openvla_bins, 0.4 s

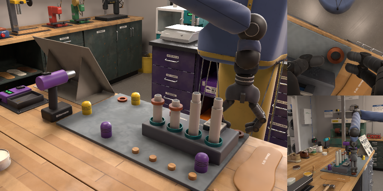R 340 119 1013, 1 92 39, 95 11 -28, 48, tips 0 -36 159, 15 34 160, -15 34 160. Base. Camera 1428, 0 -92 -39

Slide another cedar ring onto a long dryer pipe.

128 145 135 129 126 129 80 128 128 128 128 128 128 128 128 128 128 128 128
